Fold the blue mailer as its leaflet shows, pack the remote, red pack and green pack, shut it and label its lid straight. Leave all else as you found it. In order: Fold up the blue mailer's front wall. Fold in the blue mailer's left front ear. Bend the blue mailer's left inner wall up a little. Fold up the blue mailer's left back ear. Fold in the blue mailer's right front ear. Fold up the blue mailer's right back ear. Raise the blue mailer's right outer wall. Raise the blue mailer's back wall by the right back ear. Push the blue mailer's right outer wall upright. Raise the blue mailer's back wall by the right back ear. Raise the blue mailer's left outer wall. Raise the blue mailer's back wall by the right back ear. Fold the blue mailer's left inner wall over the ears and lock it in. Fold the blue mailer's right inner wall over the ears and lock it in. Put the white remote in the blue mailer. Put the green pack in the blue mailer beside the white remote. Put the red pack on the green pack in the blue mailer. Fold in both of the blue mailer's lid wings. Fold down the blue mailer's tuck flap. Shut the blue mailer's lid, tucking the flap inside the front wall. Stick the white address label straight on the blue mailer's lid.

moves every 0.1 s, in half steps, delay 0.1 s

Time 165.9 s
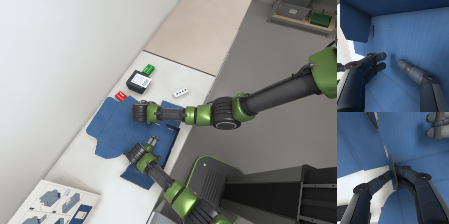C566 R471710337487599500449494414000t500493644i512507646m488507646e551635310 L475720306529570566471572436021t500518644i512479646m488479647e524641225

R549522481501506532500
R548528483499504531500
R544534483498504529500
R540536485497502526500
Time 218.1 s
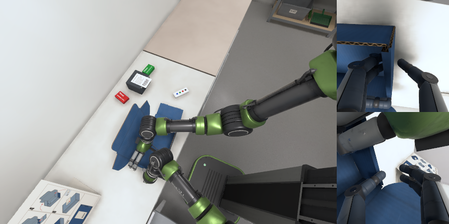C566 R454700274456551426481414452027t500477646i512521647m488521647e561640305 L470718268478596516458505410018t500518646i512483647m488483646e543646210

Lt500494499i500506499
Rt500487502 Lt500494500i500501499m500499500
Lt500495500i500500499m500499500
Lt500497500
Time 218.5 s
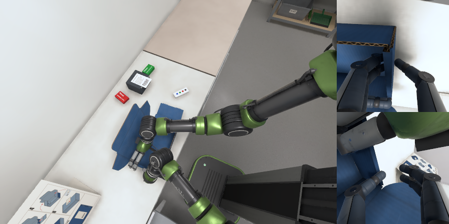C566 R454700274456551426481414452027t500477646i512521647m488521647e561640305 L470718268478596516458505410008t500511645i512486647m488486647e543646210

Lt500495497i500509497m500507498
Lt500487492i500516494m500513495
L502498501t500480488i500521491m500519492
Lt500481489m500517493
Rt500487502 Li500519492
hold
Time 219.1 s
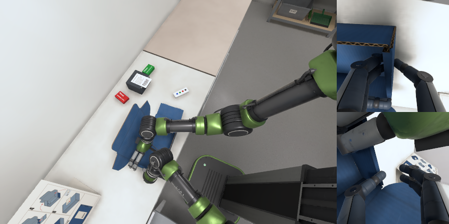C566 R454700274456551426481414452027t500477646i512521647m488521647e561640305 L470718268478596516458505410004t500508644i512487647m488488646e543647210

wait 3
L501496498
L501494498
hold
hold
R508516502t500487502 L503498499
R509524505 L503502499
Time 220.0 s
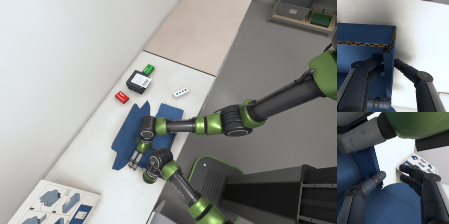C566 R454700274456551426481414452027t500478645i512521647m488521647e561640305 L469718268478596516458505410004t500508644i512487647m488488646e543647210

R510532507t500487502
R510534507
R510530507t500482504
Rt500479505
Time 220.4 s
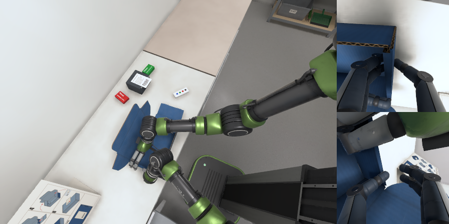C566 R455702274456550426482414453019t500485643i512521647m488521647e560640305 L470718268478596516458505410004t500508644i512487647m488488646e543646210

Rt500475505
Rt500472506
Rt500469506
Rt500467506
Rt500465506 Lt500486493i500514494m500512495
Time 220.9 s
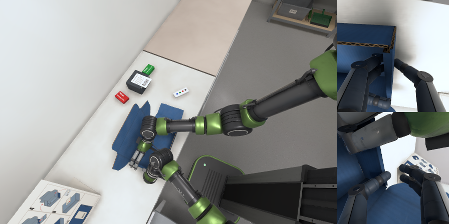C566 R455703275456550426482414453017t500487643i512521647m488521647e560640305 L470718268478596516458506410003t500508644i512487647m488488646e543646210

R508520502t500464505 L500498500t500495498i500505499m500504499
Rt500462505 L500494500t500501500i500499500m500499500
Rt500460504 Lt500502500i500498500m500498500
Rt500459504 Lt500503500i500497500m500497500
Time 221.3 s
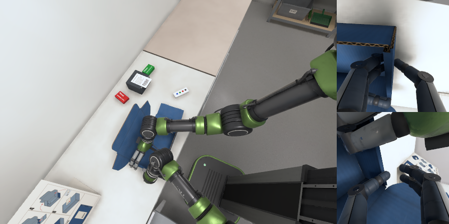C566 R455702275455550426482414453018t500486643i512521647m488521647e560640305 L470717268478596516458505410007t500510645i512486647m488486647e543646210

L500498500t500503500i500497500m500497500
hold
Lt500504500i500500499
Lt500504501
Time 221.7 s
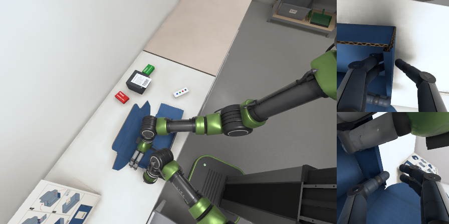C566 R455702274455550426482414453020t500485644i512521647m488521647e560640305 L470717268478596516458505410013t500513645i512483647m488483647e543646210

hold
Lt500502500
L499502502
L496504503t500501500
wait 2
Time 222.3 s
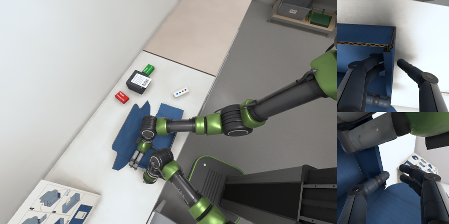C566 R455702274455550426482414453020t500485644i512521647m488521647e560640305 L470717268478596516458505410017t500517645i512484646m488483647e543646210

hold
hold
R509514505
R509502505
R509492505
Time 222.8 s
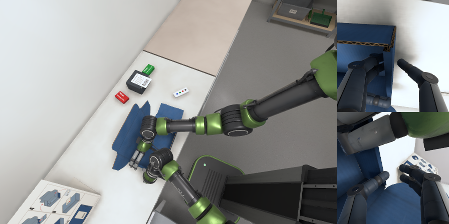C566 R455702274455550426482414453020t500484644i512521647m488521647e560640305 L469717268478596516458505410017t500518645i512484646m488483647e543646210

R508488502
R508492502
Li500501500
R509506500t500477500
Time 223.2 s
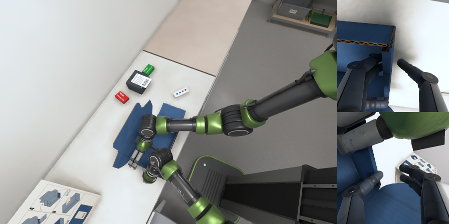C566 R455698275456551426481414452035t500470647i512521647m488521647e561640305 L469718268478596516458505410018t500518645i512482646m488482647e543647210

Rt500482500
Rt500484501
Rt500487501
Rt500489501 Lm500501500
R507508499t500483499i500507500m500507500 L503496499t500505500i500497500m500497500
R507496499t500474497i500516500m500516500 L506484501i500496500m500496499
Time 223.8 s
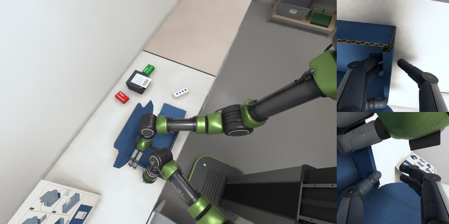C566 R455698275456551426482414452037t500468647i512521647m488521647e562640305 L469718268478596516458505410018t500518646i512482647m488482647e543646210

R511482501t500464494i500523500m500523500 L512466504
R518468512t500455491i500526500m500526500 L517448502m500498500
R529462527499500497500t500458491i500519500m500519500 L520436502501500498500
R545464552t500465491 L520424502503500495500
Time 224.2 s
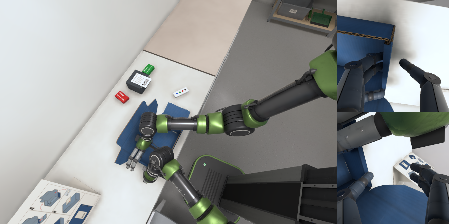C566 R456692276456551426481414452091t500442644i512550647m488550647e564641305 L471711268478596516458506410029t500523646i512478647m488475647e544647208

R558470577500500496500 L519416510507502488500m500504499
R567478598t500483494 L516426529512504482500m500505499
R571484612499500497500t500492498 L515446552517506473500
R574490620499500497500t500501501 L512474570523508467500m500501500
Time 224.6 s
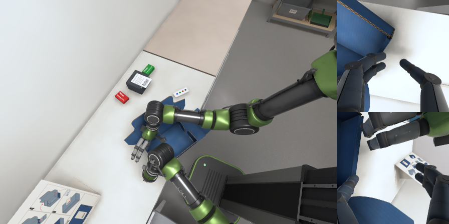C566 R464689287456552426480415452116t500421638i512553647m488553647e569643307 L474701271485597520457512410027t500523646i512478647m488479647e545647208

R575494627t500508504 L511500581526508464500
R575500630t500519506 L510530587529508463500
R577504631t500520505 L510552590532508463500
R578506629501500498500t500516503 L510574587532504465500
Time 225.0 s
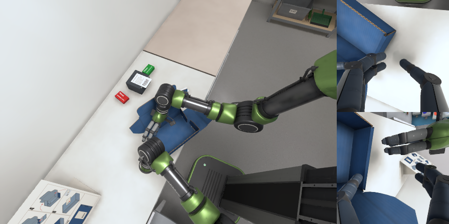C566 R476688310457552426479415452100t500436644i512553647m488553647e577645311 L476702286507593536458535416027t500523646i512478647m488479647e537645216

R576510628 L509584580531502469500
R577512626 L505586557525500475500
R577516626501502498500 L508592532515498481500i500502500
R574520624 L509600512
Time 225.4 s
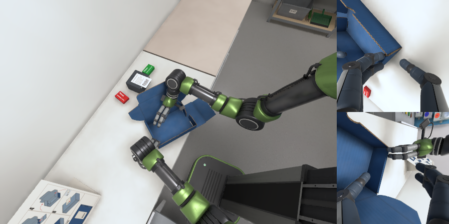C566 R487689327457552426479415452092t500444645i512553647m488553647e580645313 L476709297520584550463554424033t500523646i512472647m488473644e532644221

R494502499500500500500 L496502503498500499500t500504500i500507499m500506503
L496498503497500501500i500520498m500518502
L494500506497500501500i500529496m500526500
Li500526495m500523498
